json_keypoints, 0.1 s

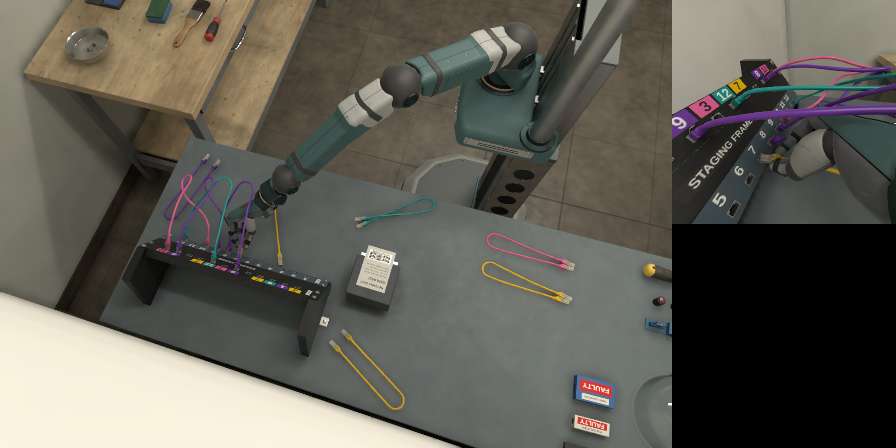R 621 621 910, -6 69 -72, 100 1 -8, 1, tips 15 35 125, 16 58 126, 7 45 63. Base. Camera 187 933 2090, 16 -35 -93, -95 -30 -5
{"arm": {"points": [628.8, 537.7, 996.2, 610.9, 620.5, 910.6, 631.9, 620.7, 908.9], "thumb": [14.6, 35.1, 124.7], "index": [16.1, 57.6, 126.1], "middle": [6.6, 44.7, 63.1]}, "base": [0.0, 0.0, 0.000]}

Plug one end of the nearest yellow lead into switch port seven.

{"arm": {"points": [628.7, 538.8, 995.7, 611.0, 621.4, 909.9, 631.3, 621.6, 908.4], "thumb": [16.6, 46.1, 121.7], "index": [18.1, 45.6, 122.1], "middle": [6.6, 45.7, 62.1]}, "base": [0.2, 0.0, 0.000]}
